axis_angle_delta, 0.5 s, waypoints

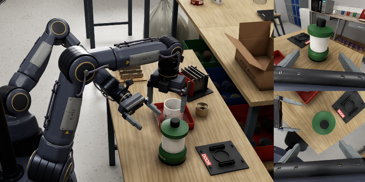R 507 -181 1124, 0 0 -100, 56 -83 0, 109. L 517 -58 965, 29 -91 -30, -95 -30 0, 110. Base. Camera -139 -1037 1920, 43 70 -57, 86 -52 1

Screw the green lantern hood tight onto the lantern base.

done
